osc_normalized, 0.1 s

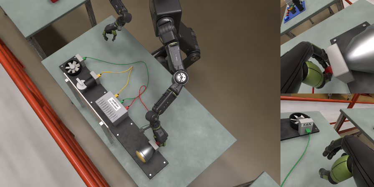R 418 63 176, 17 27 -95, 93 -35 6, 30, tips 15 24 124, 23 69 125, 6 69 125, -10 40 66, -22 39 60. L 210 842 66, 15 10 -98, 55 -83 0, 13, tips 9 -33 123, 24 -60 125, 5 -62 125, -10 -43 56, -22 -42 51. Base. Camera 329 1246 1787, -3 -41 -91, -99 16 -3

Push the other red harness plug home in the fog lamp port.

[0.002, 0.001, -0.001, 0.000, 0.000, 0.000, 0.38, 0.000, 0.000, 0.000, 0.000, 0.000, 0.000, 0.000, 0.000, 0.000, 0.000, 0.000, 0.000, 0.000, 0.000, 0.000, -0.058, -0.013, -0.015, -0.014, 0.019, 0.016, 1.00, 0.000, 0.000, 0.000, 0.000, 0.000, 0.000, 0.000, 0.000, 0.000, 0.000, 0.000, 0.000, 0.000, 0.000, 0.000, 0.000, 0.000, 0.000]
